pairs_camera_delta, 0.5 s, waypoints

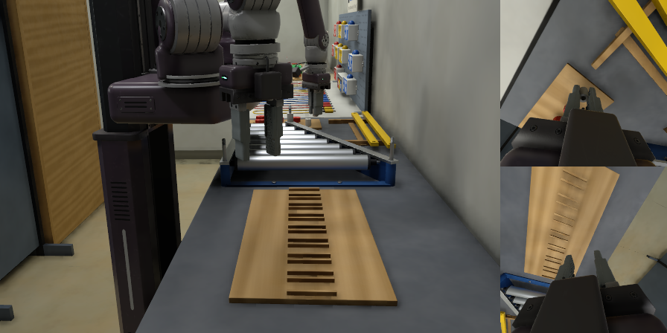R 12 -26 718, 3 96 28, -89 15 -42, 40. L 214 -183 1591, 3 96 29, 43 25 -87, 17. Base. Camera 325, -3 -96 -28

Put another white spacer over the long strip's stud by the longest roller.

R: position x=+0 y=+1 z=-1 rotation rx=+0.2 ry=+0.0 rz=+0.0 | L: position x=+13 y=+12 z=-117 rotation rx=-0.2 ry=+0.1 rz=+0.0 grip=-16 | base forward=+0 left=+0 turn_left=+0.0
